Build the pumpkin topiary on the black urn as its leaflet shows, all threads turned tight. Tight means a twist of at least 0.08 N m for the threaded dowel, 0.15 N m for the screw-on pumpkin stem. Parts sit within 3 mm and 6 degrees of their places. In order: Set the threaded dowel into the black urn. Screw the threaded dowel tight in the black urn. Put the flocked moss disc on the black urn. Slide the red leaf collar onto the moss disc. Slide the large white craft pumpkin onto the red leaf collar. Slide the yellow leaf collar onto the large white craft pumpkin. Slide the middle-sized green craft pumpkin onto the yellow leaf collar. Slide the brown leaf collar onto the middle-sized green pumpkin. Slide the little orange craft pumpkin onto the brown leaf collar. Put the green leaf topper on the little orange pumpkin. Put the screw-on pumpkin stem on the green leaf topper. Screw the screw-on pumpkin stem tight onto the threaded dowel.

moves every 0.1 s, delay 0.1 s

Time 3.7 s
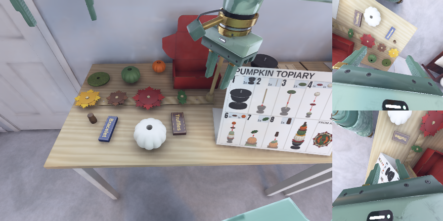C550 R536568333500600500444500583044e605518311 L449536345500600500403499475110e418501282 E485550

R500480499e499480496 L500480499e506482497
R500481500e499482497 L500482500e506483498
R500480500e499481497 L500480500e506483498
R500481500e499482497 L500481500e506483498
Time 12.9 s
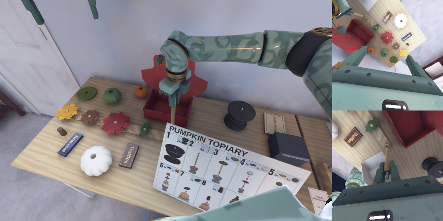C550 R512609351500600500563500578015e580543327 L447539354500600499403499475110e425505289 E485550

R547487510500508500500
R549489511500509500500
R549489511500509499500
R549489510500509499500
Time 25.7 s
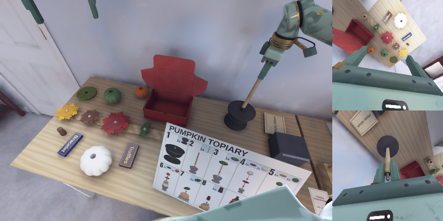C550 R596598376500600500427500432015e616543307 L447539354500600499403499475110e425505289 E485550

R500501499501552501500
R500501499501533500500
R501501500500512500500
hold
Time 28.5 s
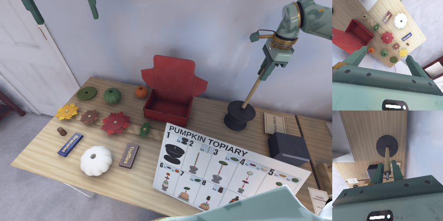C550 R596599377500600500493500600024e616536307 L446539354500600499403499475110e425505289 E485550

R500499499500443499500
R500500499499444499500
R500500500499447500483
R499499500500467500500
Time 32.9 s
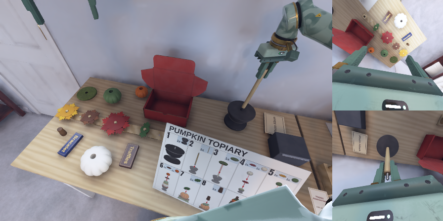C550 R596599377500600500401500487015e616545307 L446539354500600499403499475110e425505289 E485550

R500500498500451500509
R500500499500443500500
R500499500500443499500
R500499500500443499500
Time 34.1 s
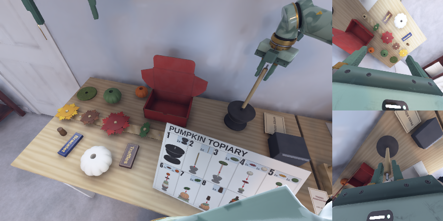C550 R596599377500600500575500434024e616541307 L446539354500600499403499475110e425505289 E485550

R500499499500444500500
R500499500500444500500
R500500500500444500500
R500499499500443500500
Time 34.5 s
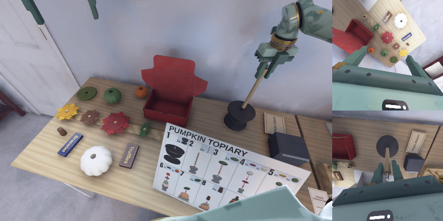C550 R596599377500600500599500514024e616539307 L446539354500600499403499475110e425505289 E485550

R500499499500443500500
R500499500500444499500
R500499500500443499500
R500500499500443500500
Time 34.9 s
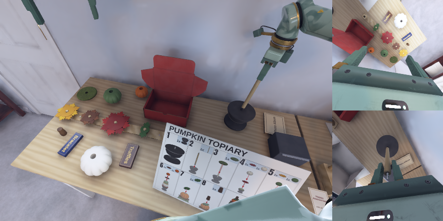C550 R596599377500600500554500584024e616538307 L446539354500600499403499475110e425505289 E485550

R500500499500444500500
R500499500500444500500
R500499500500444500500e499493501
R500499499500443500500
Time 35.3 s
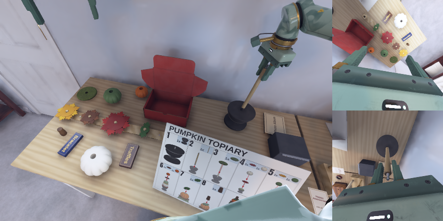C550 R596599377500600500472500596024e616537307 L446539354500600499403499475110e425505289 E485550

R500499499500447499483
R500500499500467499500
R500500499500488500500
hold
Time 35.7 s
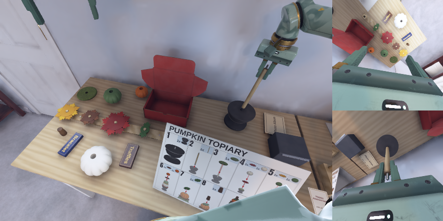C550 R596599377500600500416500554015e616535307 L447539354500600499403499475110e425505289 E485550

hold
hold
R500500500500524500500
R500500500500548500500
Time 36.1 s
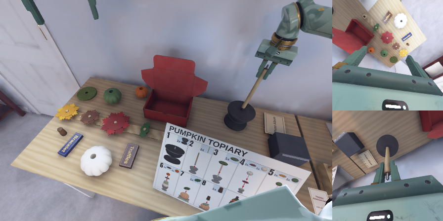C550 R596599377500600500418500557015e616535307 L446539354500600499403499475110e425505289 E485550

R500500500500556501500
R500500500500557501500
R500500500500557501500
R500500500501557501500
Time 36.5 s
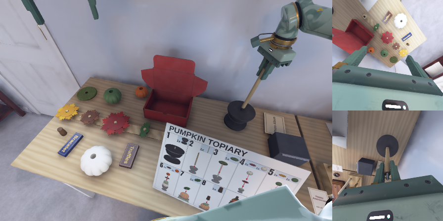C550 R596599377501600500488501599015e615536308 L446539354500600499403499475110e425505289 E485550

R500500500501557501500
R500500500501557501500
R500500500501556501500
R500500500501556500500
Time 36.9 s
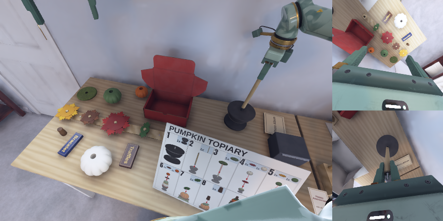C550 R596599377500600499567500574015e615538308 L446539354500600499403499475110e425505289 E485550

R500500500501557500500
R500500500501557500500
R500500500501556500500
R500500500501557500500
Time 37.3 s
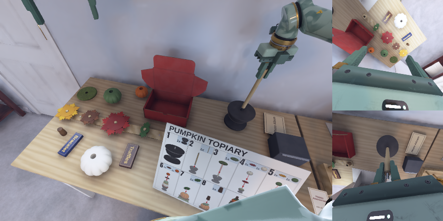C550 R596599377500600500599500487015e616540307 L446539354500600499403499475110e425505289 E485550

R500500500501556500500
R500500500501557500500
R500500500500557500500e500500499
R500500500500556500500
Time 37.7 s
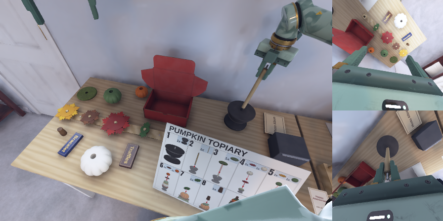C550 R596599377500600500564500423015e616541307 L446539354500600499403499475110e425505289 E485550

R500500500500557500500
R500501500501557500500
R500501500501557501500
R500501500501556501500
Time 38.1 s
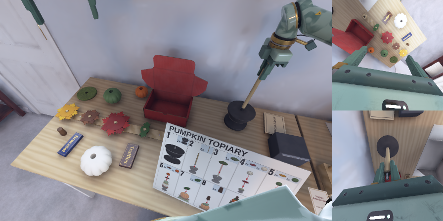C550 R596599377500600500483500401015e616542308 L446539354500600499403499475110e425505289 E485550

R500501500500556501500
R500501500500557500500
R500501499501557500500
R500501499501552500500
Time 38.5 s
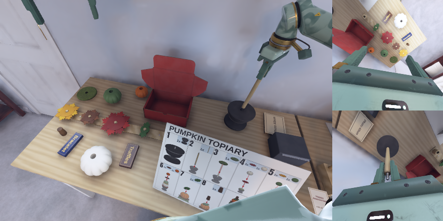C550 R596599377500600500409500458015e615544307 L447539354500600499403499475110e425505289 E485550

R500501500500533501500
R500501500500512500500
hold
hold
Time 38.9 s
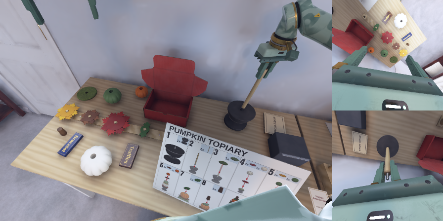C550 R596599377500600500401500487015e615545308 L447539354500600499403499475110e425505289 E485550

R500501499501476500510
R501501499501452500509
R501500500501443500500
R500499500500443500500
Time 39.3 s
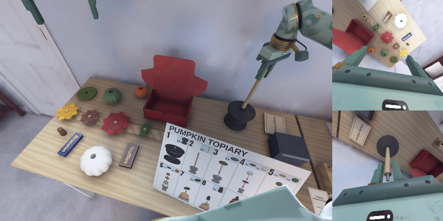C550 R596599377500600500417500444024e616545307 L446539354500600499403499475110e425505289 E485550

R499499499500443500500
R499499500500443500500
R500499500500443499500
R500499500500444499500
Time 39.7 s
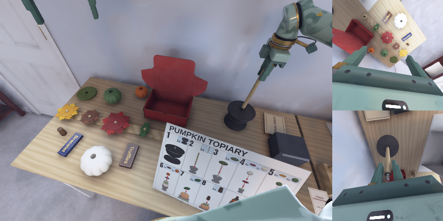C550 R596599377499600500488500401024e616543307 L446539354500600499403499475110e425505289 E485550

R500499499500443500500
R500499499500443500500
R500499499500443500500
R500500500500444500500
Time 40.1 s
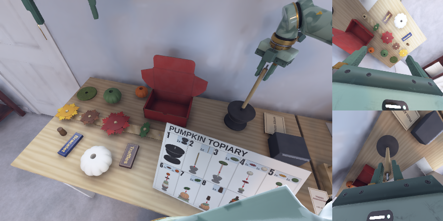C550 R596599377500600499568500427024e615541307 L446539354500600499403499475110e425505289 E485550

R500500500500443500500
R500499499500443500500
R500499499501444500500e501493500
R500499499500444500500
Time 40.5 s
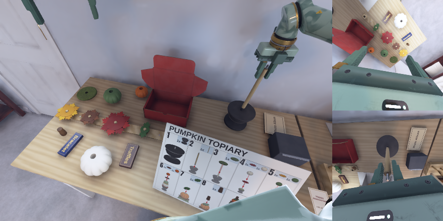C550 R596599377500600499600500504024e615540308 L446539354500600499403499475110e425505289 E485550

R500499500500444499500
R500499500500443499500
R500499499500443500500
R500499499500444500500
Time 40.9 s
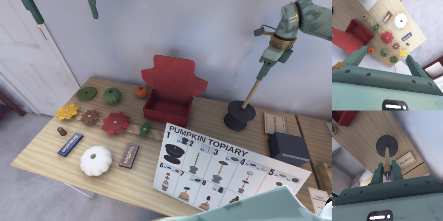C550 R596599377501600500562500578024e615537308 L446539354500600499403499475110e425505289 E485550

R501500500500444500500
R500500500500444500500
R500499500500443500500
R500499499500443499500
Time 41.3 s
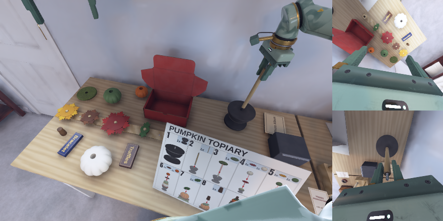C550 R596599377500600500482500598024e615536307 L447539354500600499403499475110e425505289 E485550

R500499499500443499500
R500499500500447499483
R500500500499467500500
R500500499499489500500
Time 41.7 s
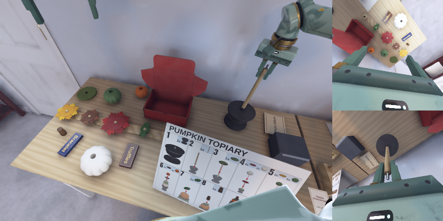C550 R596599377500600501417500556015e616535307 L447539354500600499403499475110e425505289 E485550

R500500499
hold
hold
R500500499500524500500
R500500499500548500500
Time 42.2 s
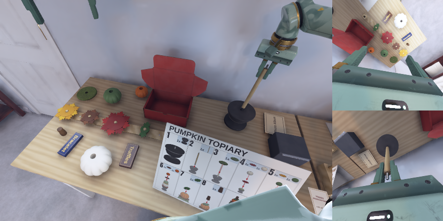C550 R596599377500600500418500557015e615535308 L447539354500600499403499475110e425505289 E485550

R499500499500556501500
R499500499501557501500
R499500499501556501500
R499500500501557501500
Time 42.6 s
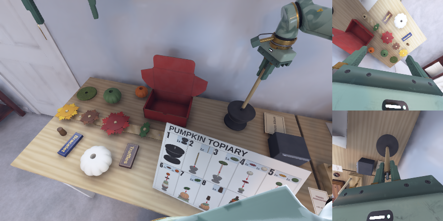C550 R596599377501600500488500599015e615536308 L446539354499600499403499475110e425505289 E485550

R499500500501557501500e500499500
R499500500501556501500
R499500500501556501500
R499500500501556500500
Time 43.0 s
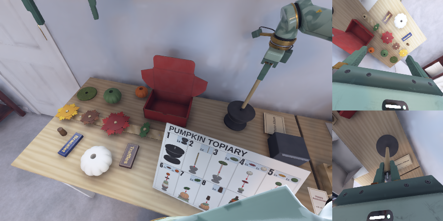C550 R596599377501600499567500574015e615537308 L446539354500600499403499475110e425505289 E485550

R500500501501557500500
R500500501501557500500
R500500501501557500500
R500500501501557500500
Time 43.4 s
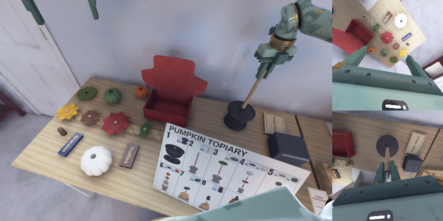C550 R596599377500600499600500498015e615539308 L446539354500600499403499475110e425505289 E485550

R500500501501557500500
R500500501501556500500
R500500500501556500500
R500500500501557500500
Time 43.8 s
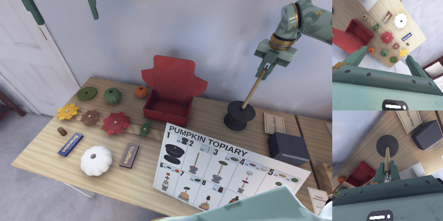C550 R596599377500600499564500423015e615541308 L446539354500600499403499475110e425505289 E485550

R501501500501557500500
R501501500500556501500
R501501500500557501500
R500501500500557500500
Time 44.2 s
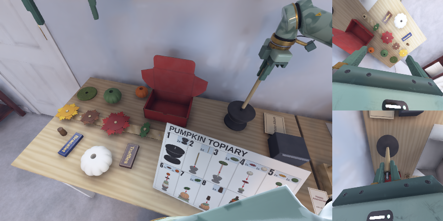C550 R596599377500600500483500401015e616543307 L446539354500600499403499475110e425505289 E485550

R500501500501557500500
R501501499501556500500
R501501499501557501500
R501501499501553501500
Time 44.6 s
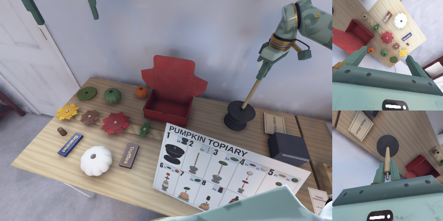C550 R596599377500600500409500458015e616545307 L446539354500600499403499475110e425505289 E485550

R500501499500533500500
R500501499500512500500
R500499499500498500500
hold
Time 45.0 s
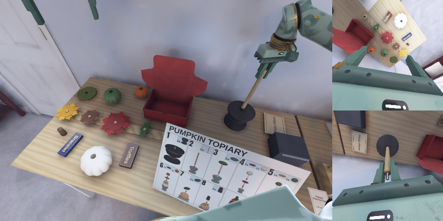C550 R596599377500600501401500486015e615546307 L446539354500600499403499475110e425505289 E485550

hold
hold
hold
R500499499500477500510
R500499499499453499509
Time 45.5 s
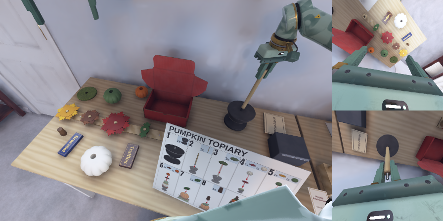C550 R596599377500600501402500479015e615546307 L446539354500600499403499475110e425505289 E485550

R501499499499444499500
R500500500500444500500
R500500500500445500500
R500499499500445499500
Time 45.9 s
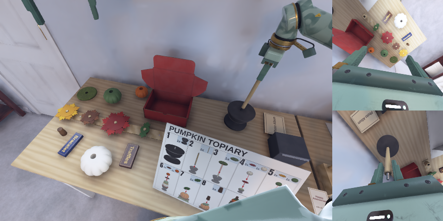C550 R596599377500600500449500414024e615544307 L446539354500600499403499475110e425505289 E485550

R500499499500444500500
R500500499500445500500
R500499500500445500500
R500499500500444499500
